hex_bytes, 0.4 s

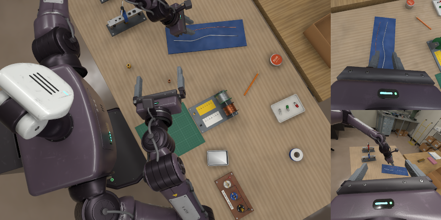R -11 763 222, 0 39 92, 94 -32 14, 110. L 112 1069 518, 63 77 8, 12 0 -99, 36. Base. Camera 2075, 1 99 16, 100 -1 0

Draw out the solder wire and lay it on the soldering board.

done
